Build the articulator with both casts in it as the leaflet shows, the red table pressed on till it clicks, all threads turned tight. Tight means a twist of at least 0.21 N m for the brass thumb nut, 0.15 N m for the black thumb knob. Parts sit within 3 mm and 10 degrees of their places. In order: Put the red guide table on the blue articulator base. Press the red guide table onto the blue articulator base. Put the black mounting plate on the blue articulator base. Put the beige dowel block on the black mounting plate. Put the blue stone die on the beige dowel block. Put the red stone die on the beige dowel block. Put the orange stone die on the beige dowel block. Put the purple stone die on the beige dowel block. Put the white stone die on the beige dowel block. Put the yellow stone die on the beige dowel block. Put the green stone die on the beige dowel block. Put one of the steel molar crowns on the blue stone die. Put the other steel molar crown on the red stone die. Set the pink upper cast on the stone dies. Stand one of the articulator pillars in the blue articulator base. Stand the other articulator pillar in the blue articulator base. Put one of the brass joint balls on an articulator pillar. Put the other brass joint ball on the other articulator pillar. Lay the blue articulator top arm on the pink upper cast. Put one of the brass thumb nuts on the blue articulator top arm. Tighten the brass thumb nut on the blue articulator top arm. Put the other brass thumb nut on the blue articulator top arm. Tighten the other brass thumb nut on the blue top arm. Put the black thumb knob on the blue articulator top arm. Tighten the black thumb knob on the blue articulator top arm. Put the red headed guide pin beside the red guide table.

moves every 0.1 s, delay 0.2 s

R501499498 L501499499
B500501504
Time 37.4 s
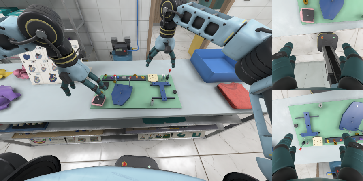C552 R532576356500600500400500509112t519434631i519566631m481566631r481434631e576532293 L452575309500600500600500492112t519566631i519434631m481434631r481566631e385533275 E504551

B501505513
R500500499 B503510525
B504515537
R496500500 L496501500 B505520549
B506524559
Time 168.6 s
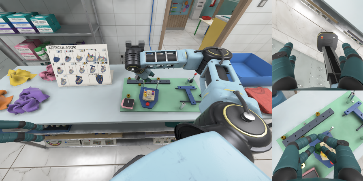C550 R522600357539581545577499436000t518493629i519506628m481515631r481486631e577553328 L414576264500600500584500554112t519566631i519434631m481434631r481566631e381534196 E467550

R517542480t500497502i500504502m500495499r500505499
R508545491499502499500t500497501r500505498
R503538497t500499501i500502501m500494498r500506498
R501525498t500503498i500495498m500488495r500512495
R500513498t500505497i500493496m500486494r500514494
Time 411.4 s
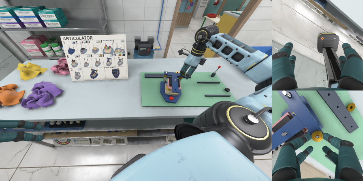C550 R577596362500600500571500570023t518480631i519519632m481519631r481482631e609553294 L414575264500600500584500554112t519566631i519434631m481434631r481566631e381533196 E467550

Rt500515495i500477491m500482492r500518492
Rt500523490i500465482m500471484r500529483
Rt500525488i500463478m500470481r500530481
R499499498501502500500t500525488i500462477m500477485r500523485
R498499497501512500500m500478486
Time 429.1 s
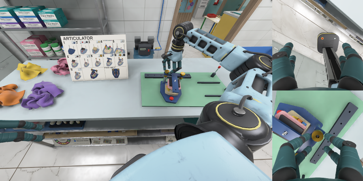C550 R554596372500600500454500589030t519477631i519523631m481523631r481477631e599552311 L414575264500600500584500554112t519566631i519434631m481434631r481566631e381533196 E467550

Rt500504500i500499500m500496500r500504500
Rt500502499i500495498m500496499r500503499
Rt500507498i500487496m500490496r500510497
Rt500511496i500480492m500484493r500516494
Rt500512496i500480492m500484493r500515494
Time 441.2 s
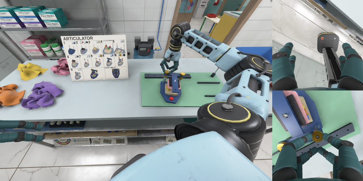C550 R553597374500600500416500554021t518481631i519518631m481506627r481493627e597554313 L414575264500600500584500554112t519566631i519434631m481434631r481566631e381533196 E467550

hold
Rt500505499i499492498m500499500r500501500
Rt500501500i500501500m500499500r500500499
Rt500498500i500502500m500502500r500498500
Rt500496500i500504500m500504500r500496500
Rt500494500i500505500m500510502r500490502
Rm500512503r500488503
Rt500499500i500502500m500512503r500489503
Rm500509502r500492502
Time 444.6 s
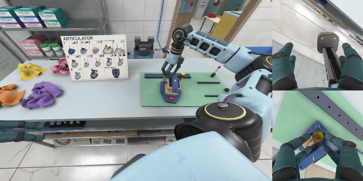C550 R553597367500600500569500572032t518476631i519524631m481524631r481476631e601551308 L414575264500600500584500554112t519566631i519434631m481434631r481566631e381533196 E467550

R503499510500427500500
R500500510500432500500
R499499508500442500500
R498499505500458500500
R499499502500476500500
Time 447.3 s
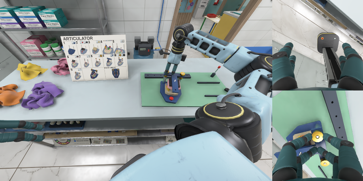C550 R554596367500600500562500579021t519481631i519519631m481506627r481493627e601551308 L414575264500600500584500554112t519566631i519434631m481434631r481566631e381533196 E467550

R489499496500573500500t500508498i500487496
R488499498500573500500i500488496m500501500r500499500
R488499501501573500500t500507498r500499500
R489499503501573500500i500489496m500502500
R491499505501573500500t500506498i500489497r500498501
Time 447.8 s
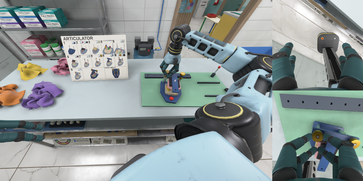C550 R549596366500600500598500482022t518482631i519519631m481507628r481491628e599553310 L414575264500600500584500554112t519566631i519434631m481434631r481566631e381533196 E467550

R492499507500573501500
R494500508500573500500r500499500
R496500510500573500500t500507498i500488496r500501500
R499499510500573500500m500499500
R501499510500573500500i500487496e494503506
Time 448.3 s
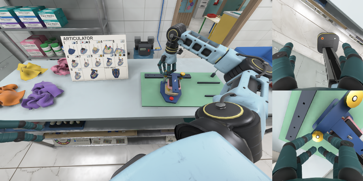C550 R546597369500600500529500404022t518481631i519519632m481508628r481490628e596557314 L414575264500600500584500554112t519566631i519434631m481434631r481566631e381533196 E467550

R504499509500573500500
R506499508501573500500i500488496
R508500507500573499500
R509499505500573499500t501506498i500490496m500502500r500498500
R510499503500573500500i500490497m500502501
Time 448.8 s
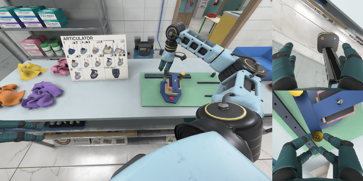C550 R547596373500600500428500430022t518481631i519519631m481507628r481491628e594558315 L414575264500600500584500554112t519566631i519434631m481434631r481566631e381533196 E467550

R511499500501573500500i500491497m500503501r500497501
R511499498500567500500t500508498i500489497m500499500r500501500
R509499497500558500500t500509497i500486495m500496498r500504498
R506499497500542500500t500510497i500485495m500495498r500505498
R503499497500524500500t500509497i500486495m500497499r500503499
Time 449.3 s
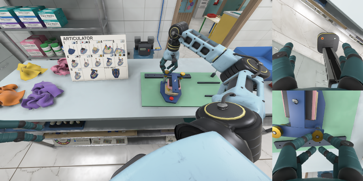C550 R551597375500600500404500528022t519481631i519519631m481509629r481489629e596556314 L414575264500600500584500554112t519566631i519434631m481434631r481566631e381533196 E467550

Rr500501500
Rt500508497i500488495m500501500r500499500
Ri500488496r500499500
Rt500507498i500489497m500502501
Rt500506498i500492497m500501500
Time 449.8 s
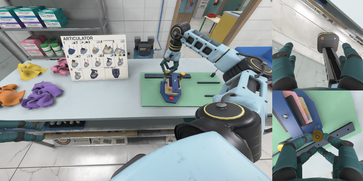C550 R553597374500600500416500554023t518480631i519519631m481507628r481491628e596556313 L414575264500600500584500554112t519566631i519434631m481434631r481566631e381533196 E467550

Rt500502499i500497499m500499500
Rt500499500i500501500m500501500r500499500
Rt500497500i500503500m500503500r500497500
Rt500495500i500505500m500505500r500495500
Rt500494500i500505500m500512502r500490502
Rt500497500i500503500m500512503r500489503
Rt501500500m500511503r500491503
R500499499500498500500t500502500m500507502r500494502
R498499500500486500500t500501500r500496501
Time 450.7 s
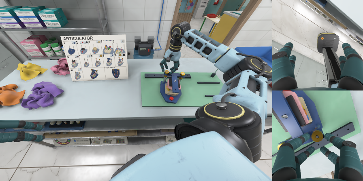C550 R553597374500600500416500554034t518474631i519524631m481518630r481481630e597556313 L414575264500600500584500554112t519566631i519434631m481434631r481566631e381533196 E467550

R496499501500471500500
R493500501500454500500m500502500
R490500500500441500500
R489500498501434500500
R489499496501431500500
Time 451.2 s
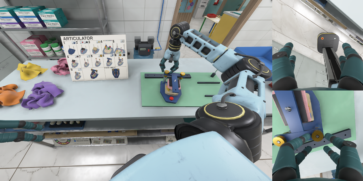C550 R551597375500600500402500519033t518476631i519524631m481523631r481476631e595557315 L414575264500600500584500554112t519566631i519434631m481434631r481566631e381533196 E467550

R490499494501430500500
R491499492500430500500
R493499490500430500500
R494499489500430500500
R497499488500430500500
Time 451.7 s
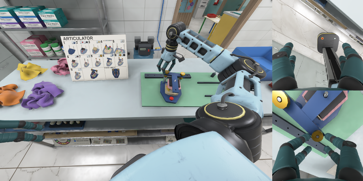C550 R547597373500600500433500426033t518476631i519524631m481524631r481476631e594558315 L414575264500600500584500554112t519566631i519434631m481434631r481566631e381533196 E467550

R499500488500430500500
R501500488500430500500
R503499488500430500500
R506499489500430500500
R508499490500430500500
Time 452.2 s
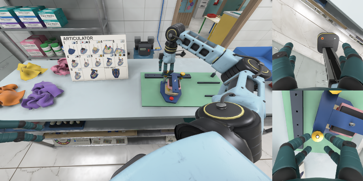C550 R546597369500600500531500405033t518476631i519524631m481524631r481476631e597556313 L414575264500600500584500554112t519566631i519434631m481434631r481566631e381533196 E467550

R509499492500431500500
R510499494500431500500
R511499497500430500500
R511499499500430500500
R511499501500430500500
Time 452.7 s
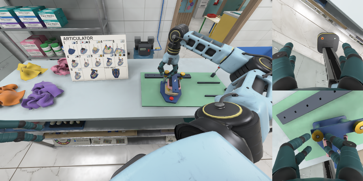C550 R549597366500600500598500479033t518476631i519525631m481524631r481476631e600552309 L414575264500600500584500554112t519566631i519434631m481434631r481566631e381533196 E467550

R510499503500432500500
R509499504500439500500
R506499504500450500500
R504499502500468500500
hold
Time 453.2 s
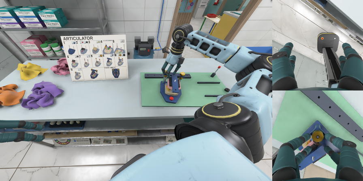C550 R553597367500600500571500570033t518476631i519525631m481524631r481476631e601551308 L414575264500600500584500554112t519566631i519434631m481434631r481566631e381533196 E467550

hold
R500499499
hold
hold
Rt500505500i500494500m500495500r500505500
hold
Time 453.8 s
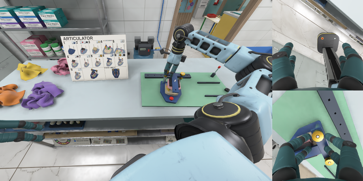C550 R554596368500600500556500583033t518476631i519525631m481524631r481476631e601551308 L414575264500600500584500554112t519566631i519434631m481434631r481566631e381533196 E467550

Rt500505500r500505500
Rt500505500i500494500m500495500r500505500
Rt500501500i500499500m500495500r500505500
Rm500495500
R500500499t500510496i500484494m500488495r500512495
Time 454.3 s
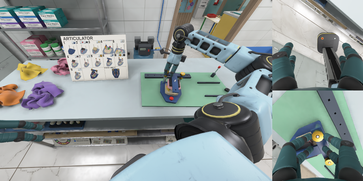C550 R554596368500600500556500583023t518481632i519520632m481518631r481483631e601551308 L414575264500600500584500554112t519566631i519434631m481434631r481566631e381533196 E467550

Rt500519492i500470486m500476488r500524488
Rt500525488i500462478m500469481r500531480
Ri500464479m500477485r500523485
R499499498500506500500t500524489i500464479m500479487r500521487
R498499496500518500500m500480487
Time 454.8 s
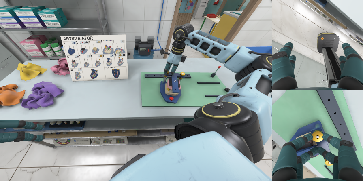C550 R554597368500600500556500583019t518482630i519518631m481505626r481495626e601551308 L414575264500600500584500554112t519566631i519434631m481434631r481566631e381533196 E467550

R496499495500533500500i500464480m500480488
R494499494500546500500
R493499494500554500500t500523490i500465480r500520488
R492499495500558500500
R491499497500560500500
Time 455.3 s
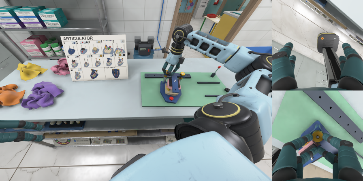C550 R552597366500600500588500547019t518483630i519518631m481505627r481495627e601551308 L414575264500600500584500554112t519566631i519434631m481434631r481566631e381533196 E467550

R490499498500560500500t500522490i500466481m500481488r500519488
R491499499501556500500i500466482m500482489
R492499500501548500500r500518489
R495499500500535500500
R497499500
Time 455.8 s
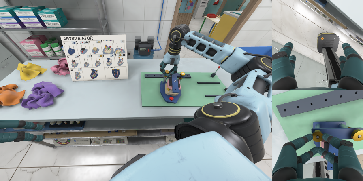C550 R548597366500600500594500465019t518483630i519518631m481505627r481495627e599553310 L414575264500600500584500554112t519566631i519434631m481434631r481566631e381533196 E467550

R499499499500508500500
hold
hold
hold
R498499500500513500500
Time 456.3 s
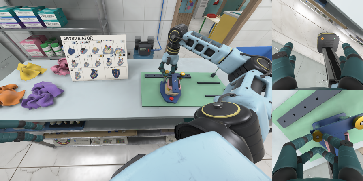C550 R548597366500600500586500449019t518483630i519518631m481505627r481495627e599554311 L414575264500600500584500554112t519566631i519434631m481434631r481566631e381533196 E467550

R496499501500528500500
R495499504501545500500
R494499506501557500500
R495499508501564500500
R496499509500567500500
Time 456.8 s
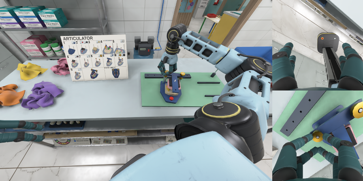C550 R546597368500600500556500417019t518483630i519518631m481505627r481495627e597556312 L414575264500600500584500554112t519566631i519434631m481434631r481566631e381533196 E467550

R499499509500567500500t501521491i499467482
R501499509501567500500
R503498509501567500500
R505498508501566500500
R505499506500558500500
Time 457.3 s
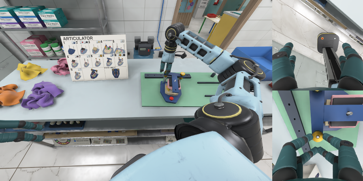C550 R546597372500600500460500408019t518483630i519518631m481505627r481495627e594559315 L414575264500600500584500554112t519566631i519434631m481434631r481566631e381533196 E467550

R505499504500548500500
R503499502500530500500
hold
hold
hold
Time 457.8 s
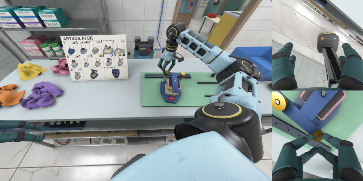C550 R548597374500600500414499449019t518483630i519518631m481505627r481495627e593560316 L414575264500600500584500554112t519566631i519434631m481434631r481566631e381533196 E467550

hold
Rt500511496i499482493m500491495r500509495
Rt499500500i500501500m500499500r500499500
Rt500498500i500502500m500502500r500498500
Rt501496500i500504500m500504500r500496500
R500499499500501500500t501494500i500506500m500511502r500489502
Rt501493500m500513503r500487503
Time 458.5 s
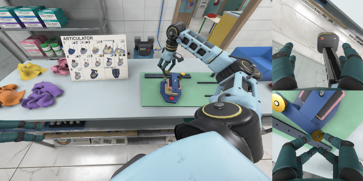C550 R548597374500600500414500449025t517480631i519521631m481508627r481492627e593560316 L414575264500600500584500554112t519566631i519434631m481434631r481566631e381533196 E467550

Rt501497500i500503499m500513503r500487503
Rm500509502r500491502
R500497498500499500500m500506501r500494501
R500493498500496500500i500499500
R499489498500493500500m500502501r500498501
